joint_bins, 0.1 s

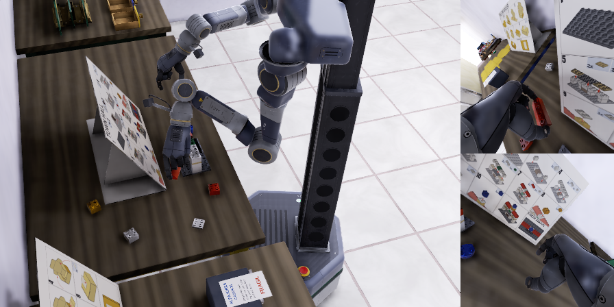R joints 68 52 -98 115 35 -66 29, 443 -161 103, 0 0 -100, 94 34 0, 35, tips 15 12 125, 15 81 125, 6 44 74, -9 40 66, -21 39 59. L joints -41 12 30 111 -49 -115 71, 385 251 103, 1 1 -100, -11 -99 -1, 40, tips 15 -8 124, 15 -81 125, 7 -45 63, -10 -42 56, -22 -42 51. Torso joints 573. Base. Camera 178 1380 1243, 2 -72 -69, -100 -4 1

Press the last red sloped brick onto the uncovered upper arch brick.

128 128 128 128 128 128 128 92 128 128 128 128 128 128 128 128 128 128 128 128 128 128 128 107 135 149 126 118 128 129 66 128 128 128 128 128 128 128 128 128 128 128 128 128 128 128 128 128 128 128
